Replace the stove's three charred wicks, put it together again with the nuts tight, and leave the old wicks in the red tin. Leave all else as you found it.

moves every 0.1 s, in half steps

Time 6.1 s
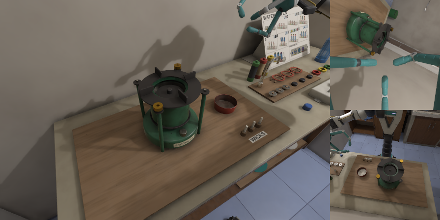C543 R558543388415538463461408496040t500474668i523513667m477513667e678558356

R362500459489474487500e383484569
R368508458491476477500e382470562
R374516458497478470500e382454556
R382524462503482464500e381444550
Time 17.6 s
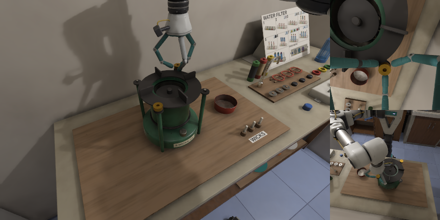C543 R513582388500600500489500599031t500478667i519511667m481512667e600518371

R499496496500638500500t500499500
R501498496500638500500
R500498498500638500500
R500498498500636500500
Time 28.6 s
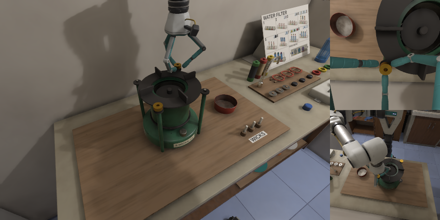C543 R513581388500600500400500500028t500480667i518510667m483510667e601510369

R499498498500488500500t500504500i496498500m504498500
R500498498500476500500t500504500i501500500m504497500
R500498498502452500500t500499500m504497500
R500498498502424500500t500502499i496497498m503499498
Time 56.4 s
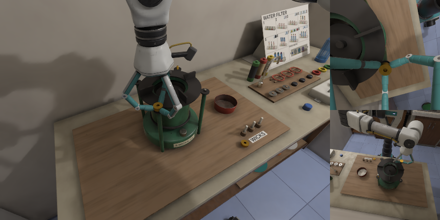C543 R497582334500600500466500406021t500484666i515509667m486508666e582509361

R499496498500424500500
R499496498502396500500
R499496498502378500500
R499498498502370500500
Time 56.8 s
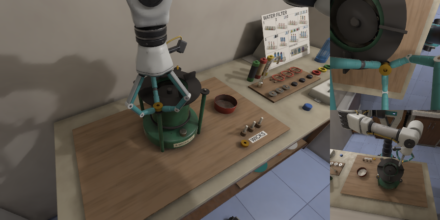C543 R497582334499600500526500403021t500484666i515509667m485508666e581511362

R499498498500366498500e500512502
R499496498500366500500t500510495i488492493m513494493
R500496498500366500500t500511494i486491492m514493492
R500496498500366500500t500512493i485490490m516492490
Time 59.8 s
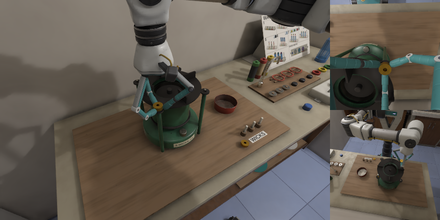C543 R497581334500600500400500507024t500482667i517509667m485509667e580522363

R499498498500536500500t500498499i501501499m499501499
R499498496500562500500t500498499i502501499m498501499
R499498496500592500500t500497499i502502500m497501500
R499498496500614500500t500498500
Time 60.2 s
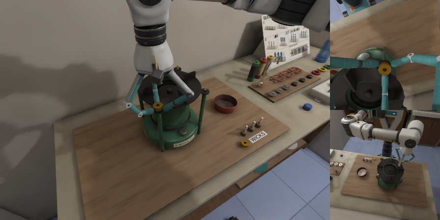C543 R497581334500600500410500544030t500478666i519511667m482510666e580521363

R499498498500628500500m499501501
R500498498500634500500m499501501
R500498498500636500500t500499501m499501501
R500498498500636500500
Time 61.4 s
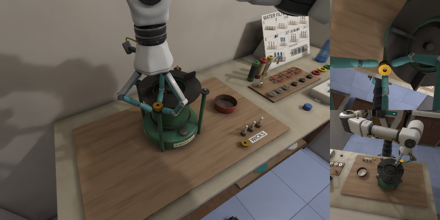C543 R497581334500600500597500524033t500477668i520511667m481511667e581516363

R499500496500638500500
R499498498500638500500
R499498498500636500500
R499498498500636500500
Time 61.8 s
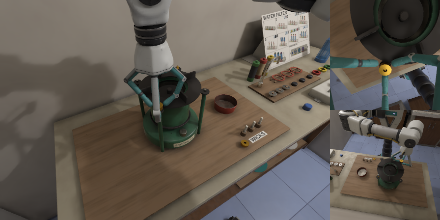C543 R497581334500600500584500446033t500477668i520511667m481511667e581514363

R499498498500636500500
R499498496500638500500
R501498496500638500500
R501498496500638500500
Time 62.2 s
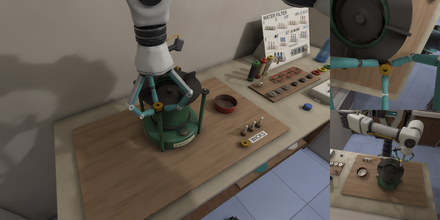C543 R497581334500600500517500401033t500477668i520511667m481511667e581511362

R499498498500636500500e503476495
R499498498498636500500
R499498498498636500500
R499500498500638500500
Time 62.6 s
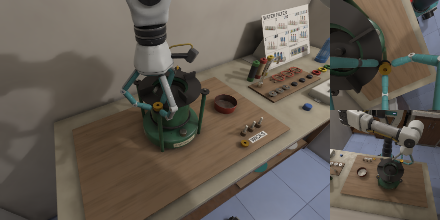C543 R497582334500600500440500420033t500477668i520511667m481511667e582507361

R500498498500612500500
R499498496500570500500
hold
hold
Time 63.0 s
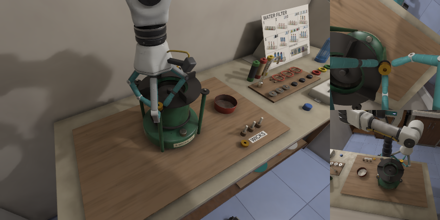C543 R497581334500600500413500451033t500477668i520511667m481511667e582505360

hold
R500498498
R500498498500498500500t500505500i496498500m504497500
R500498498500496500500
R499498498500490500500t500505500i496498500m504497500
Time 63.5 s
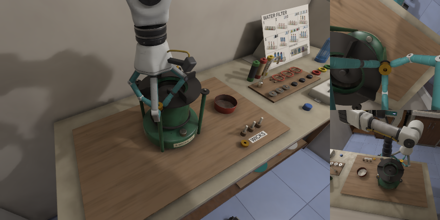C543 R497581334500600500414499449025t500481668i517510667m484509667e582505360

R499498498500484500500t500505500i496498500m504498500
R499498498500464500500t500502499i497498499m503499499
R499500496500438500500t500507495i492495495m508496495
R499500496502410500500t500512492i487492491m514493491
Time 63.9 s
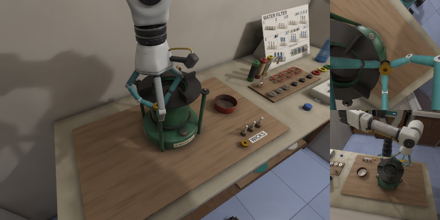C543 R497582334500600499429499429021t500483667i515509667m485508667e582506361

R499498496502386500500t500512492i486491491m515492491
R499496496502372500500
R499496496500366498500t500511494
R499496496500364498500
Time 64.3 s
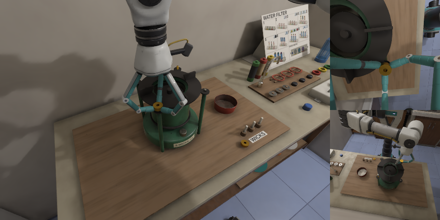C543 R497582334500600500496500400020t500484666i515509666m486508666e582510362

R499496498502362500500
R500496498502362500500
R500496498500364500500
R500496498500364500500
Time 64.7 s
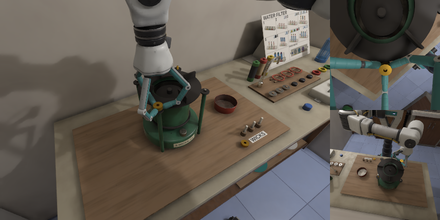C543 R497582334500600500571500429020t500484666i515509666m486508666e581513362

R500496498500364500500
R500496498500362500500
R500496498502362500500
R499496498500362500500
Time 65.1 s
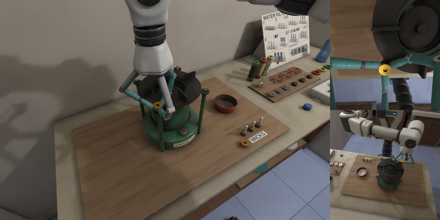C543 R497582334500600500600500504020t500484666i515509666m486508666e580516363

R499496498500364502500
R499496498500364500500
R500496500500364500500
R498496500500362500500
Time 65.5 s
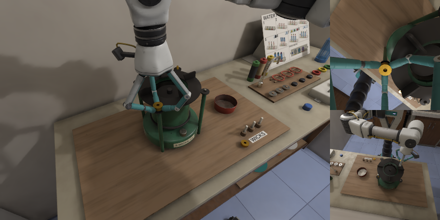C543 R497582334500600500566500575020t500484666i514509666m486508666e580518363

R498496500500364500500
R499496498500364500500
R499496498500364500500
R499496498500362500500
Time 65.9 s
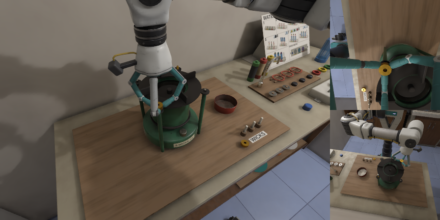C543 R497581334500600500490500600020t500484666i514509666m485507666e580520363

R499496498500362500500
R499496498500362500500
R499496498500364500500
R499496498500364500500
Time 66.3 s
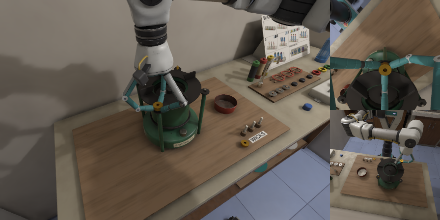C543 R497581334499600500421500561020t500484666i514509666m486508666e580522363

R499496498500364500500
R499496498500386498500
R499496498500430498500
hold
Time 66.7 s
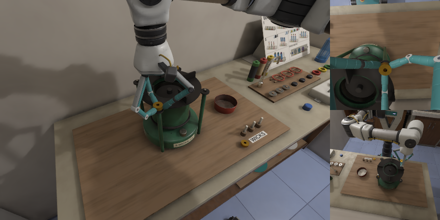C543 R497581334500600500400500506020t500484666i515509666m486508666e580523363

hold
hold
Rt500511494i488491493m515494492
Rt500506497i493495497m508497496
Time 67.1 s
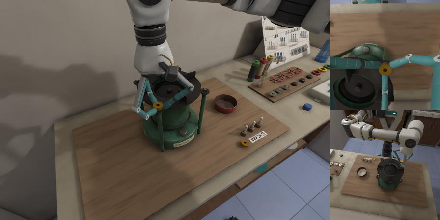C543 R497581334500600500400500504020t500484666i515508666m486508666e579523363

R499496498500504500500t500501500i499500500m500499500
R499498498500510500500t500499500i500501500m499500500
R499498498500516500500t500499500i501501500m499500500
R499498498500534500500t500498499i501501499m499501499
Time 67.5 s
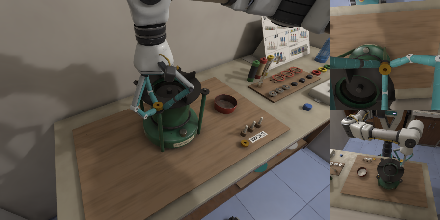C543 R497581334500600500401500511025t500481667i517510667m484509667e579523363

R499498496500562500500t500498499i501501499m498501499e502494500
R499498496500592500500t500497499i502502499m497501500
R501498496500614500500t500498500i501501500
R501500496500628500500m498501500
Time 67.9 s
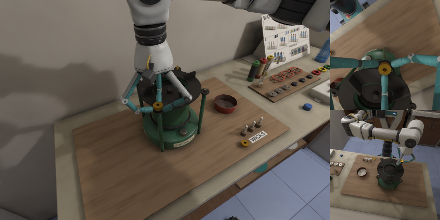C543 R497581334500600500421500561030t500478666i518511666m482510667e580521363

R499500498500634500500t500500501i501500501m499501501
R499498498500636500500m499501501
R499498498500636500500t500499501
R499498498500636500500
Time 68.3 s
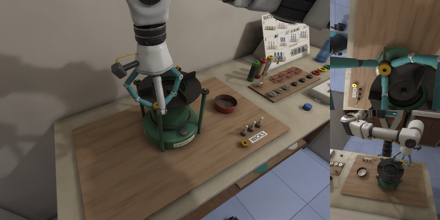C543 R497581334500600500490500599032t500477667i519511667m480511667e580520363

R500498498500636500500
R501498496500638500500e502484499
R501498496500638500500
R499498496500636500500
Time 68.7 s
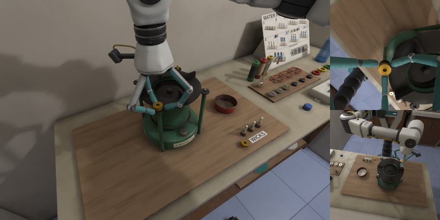C543 R497581334500600500566500575032t500477667i519511667m480511667e580518363

R499498498500636500500
R499498498500636500500
R499498498500638500500
R499498496500638500500
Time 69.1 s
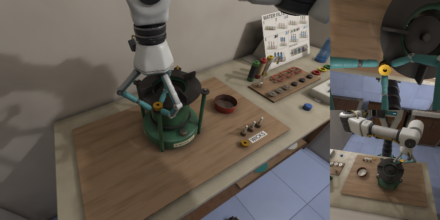C543 R497581334500600500600500503032t500477667i519511667m480511667e581516363

R499498498500636500500
R499498498500636500500
R500498498500636500500
R501498496500638500500
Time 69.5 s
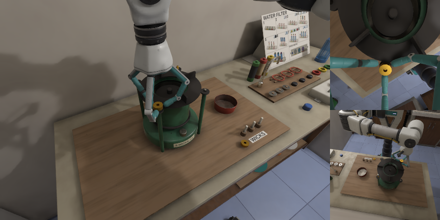C543 R497581334500600500571500429032t500477667i519511667m480511667e581514362

R501500496500636500500
R499498496500636500500e501480496
R499498498500636500500
R499498498500638500500
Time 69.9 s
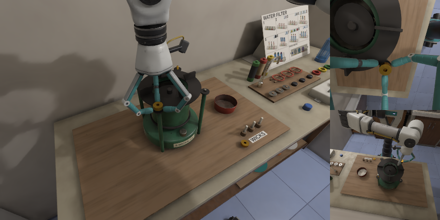C543 R497581334499600500497500400032t500477667i519511667m480511667e581510362

R499498498500638500500
R499498498500636500500
R499498496498636500500
R501498496498612500500
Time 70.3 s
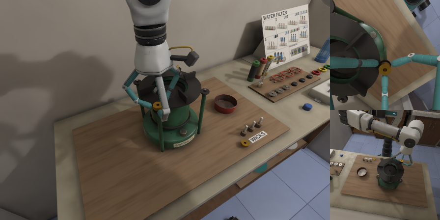C543 R497581334500600500425500434032t500477667i519511667m480511667e582507361

R500498498500570500500
hold
hold
hold
hold
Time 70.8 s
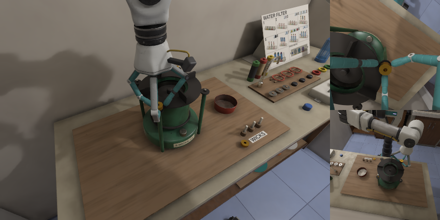C543 R497581334500600500413500451032t500477667i519511667m480511667e582505360

R499498496500496500500t500505500i496498501m504498500
R499498496500494500500
R499498498500486500500t500505500i496498500m504498500
R499498498500476500500t500501500i499500500m504498500
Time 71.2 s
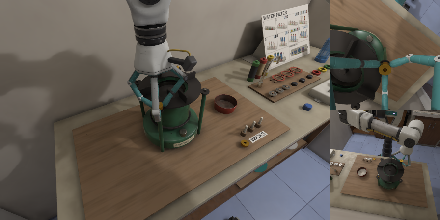C543 R497581334500600500416500446024t500482668i516510668m484509668e582506361

R499498498500452500500t500502499i497498499m503499499
R499498498500424500500t500507496i491494495m508496495
R499498498500396500500t500510494i488492493m511494493
R499498498500378500500i490493494m510495494
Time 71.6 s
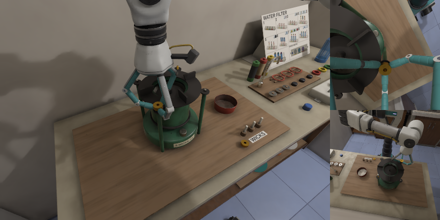C543 R497581334500600500449499414021t500483666i515509667m486508667e582508361

R499498498502368500500
R499498498502364500500i489493494m510494495
R499496498502364500500t500510495i488492493m512493494
R500496498500364498500t500511494i486491491m513493492
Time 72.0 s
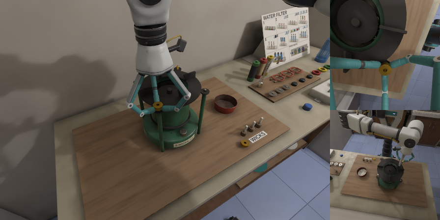C543 R497581334500600500527500404021t500484666i515509667m485508667e581511362

R499496498500364500500i486490491m514492492
R499496498500362500500t500511494
R499496498500362500500
R499496498502362500500
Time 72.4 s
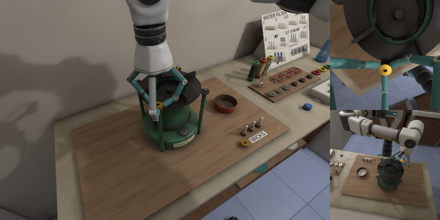C543 R497581334500600500589500454020t500484666i514509667m485508667e581514362

R500496498502364500500
R500496498500364500500
R499498498500364500500e501510502
R499498498500364500500
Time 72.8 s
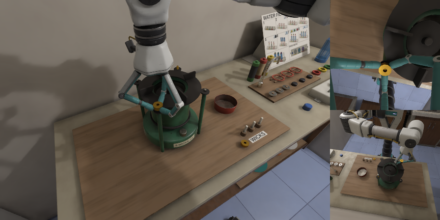C543 R497581334500600500594500533020t500484666i514509667m485508667e580517363

R499496498500362500500
R499496498500362500500
R499496498500362500500m515493492
R499496498500364500500
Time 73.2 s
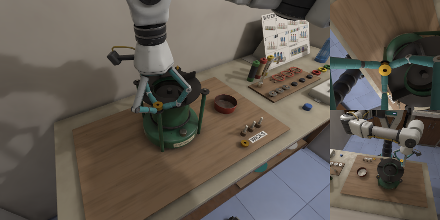C543 R497581334500600500540500592020t500484666i514509667m485508667e580518363

R499496498500364500500
R499496498500364500500
R499496498500362500500
R499496498500362500500
